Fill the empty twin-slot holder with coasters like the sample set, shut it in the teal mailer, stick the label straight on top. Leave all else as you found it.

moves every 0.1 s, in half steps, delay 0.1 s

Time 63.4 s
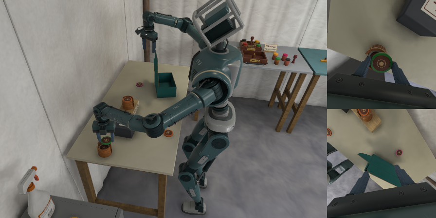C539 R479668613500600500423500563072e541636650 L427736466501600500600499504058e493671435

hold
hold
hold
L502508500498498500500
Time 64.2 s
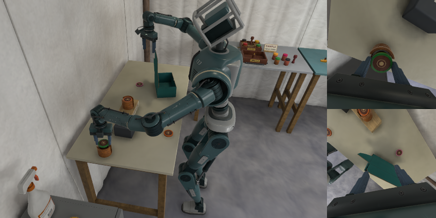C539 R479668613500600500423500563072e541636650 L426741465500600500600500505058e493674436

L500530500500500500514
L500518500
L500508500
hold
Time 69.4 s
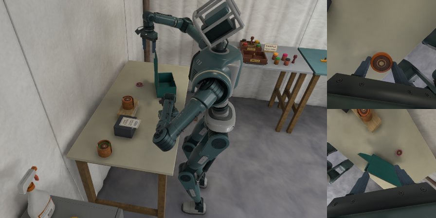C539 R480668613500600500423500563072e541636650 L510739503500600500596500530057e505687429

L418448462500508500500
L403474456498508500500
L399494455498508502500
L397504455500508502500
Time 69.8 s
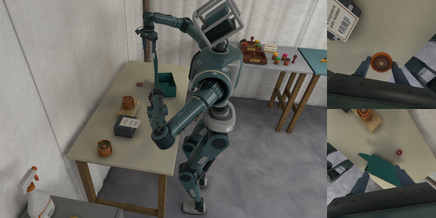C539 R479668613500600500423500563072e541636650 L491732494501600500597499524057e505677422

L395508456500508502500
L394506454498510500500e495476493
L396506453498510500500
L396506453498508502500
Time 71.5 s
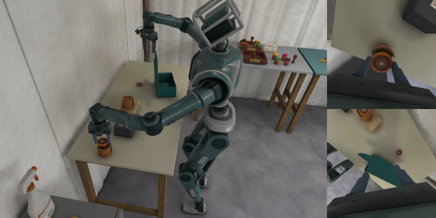C539 R479668613500600500423500563072e541636650 L425735464500600500600500505057e493671435

L505516503
L505526503
L502530502
L500528500
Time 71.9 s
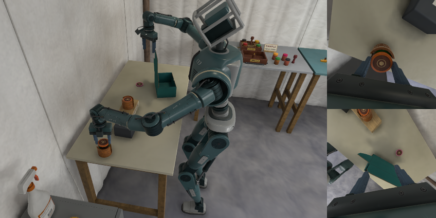C539 R479668613500600500423500563072e541636650 L425740465500600500600500505057e493673436

L500522498500500500514
L500514500
hold
L500502500
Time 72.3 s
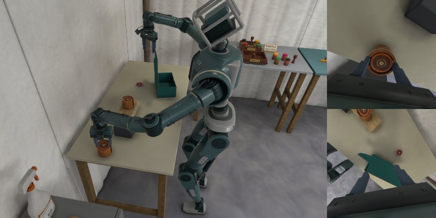C539 R479668613500600500423500563072e541636650 L425744465500600500600500505071e493675437

hold
hold
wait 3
L500484500
L500468500500498500500
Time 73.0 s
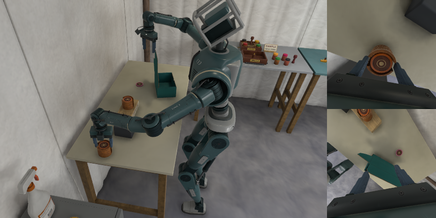C539 R479668613500600500423500563072e541636650 L425743465500600500600500505071e493674437

L500456500500484500500e498478488
L500454500500468500526e498476488
L500470498500458500500
L500490500500450500500
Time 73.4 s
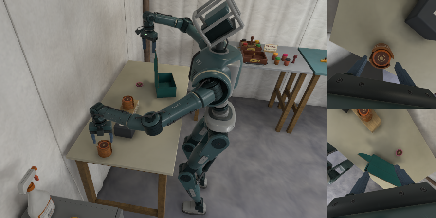C539 R480668613500600500423500563072e541636650 L425734465500600500597500525087e493670435

L500504500500446500500
L500508500500448500500
L500510500502450500500
L500510502502452500500
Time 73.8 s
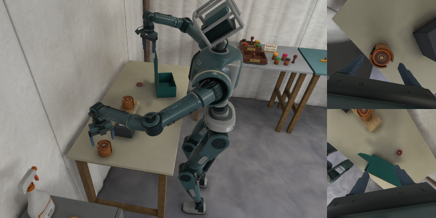C539 R479668613500600500423500563072e541636650 L425735465500600500580500560097e493672435

L500508500500464500500
L500504500500476500500
hold
hold
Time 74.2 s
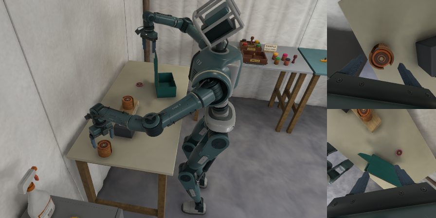C539 R479668613500600500423500563072e541636650 L425736465501600500567500574097e493673435

L500500500500500500500
hold
L500502500
L500512500
L500524500
L500540500
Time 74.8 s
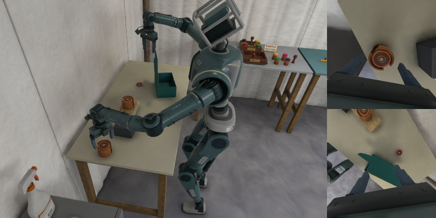C539 R479668613500600500423500563072e541636650 L425739465500600500567500574097e493674436

L500550500
L500544500500500502500
L500530500500500502474
L500516498
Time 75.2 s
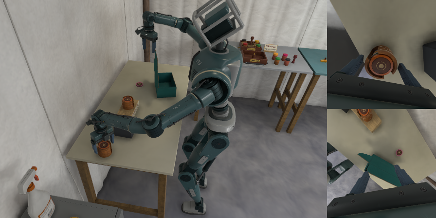C539 R479668613500600500423500563072e541636650 L425748465500600500567500574093e494678438

hold
L500502500
hold
hold
L500486500
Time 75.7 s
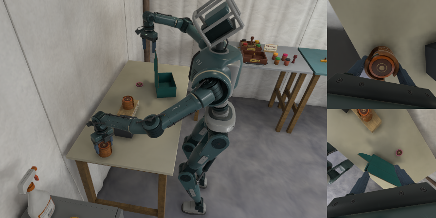C539 R479668613500600500423500563072e541636650 L425749464500600500567500574077e494678439

L500466500e498480488
L500436498
L500412500
L500402500
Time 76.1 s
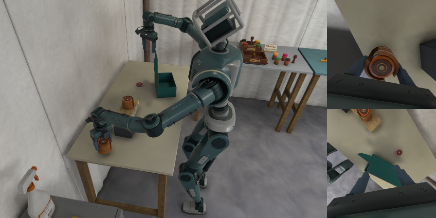C539 R479668613500600500423500563072e541636650 L425737464500600500567500574077e493673435

L500406500
L500428498
L500452500
L500478500
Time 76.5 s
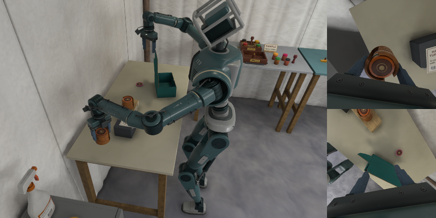C539 R479668613500600500423500563072e541636650 L425721464500600500567500574077e493667433

L500492500
hold
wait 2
B498497501
B497494502
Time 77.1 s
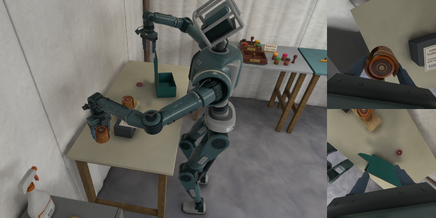C539 R479668613500600500423500563072e542636650 L425721465500600500567500574077e493667433

B496491503
B495489504
B493485506
B492482507
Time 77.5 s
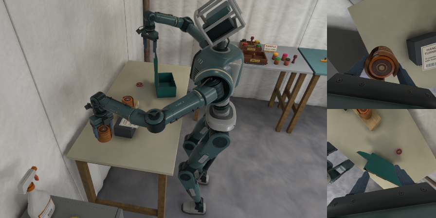C539 R481668616500600500422500562072e543636654 L429721467500600500566500575077e497667436

B491480508
L500498502498500500500 B489478508
B488475509
B488472510
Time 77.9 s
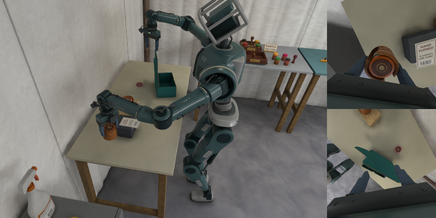C539 R485668623500600500420500560072e546636662 L437721472500600500564500577077e505667443

B487470511
B486469512
B485467512
B484465513
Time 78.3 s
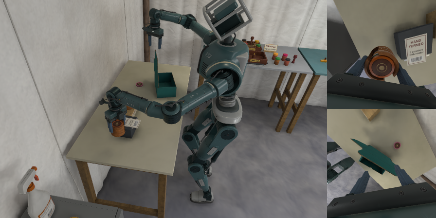C539 R490668631500600500418500558072e549636673 L447721479500600500562500579077e516667452

B483463513
B483462514
B482461514
B482461515
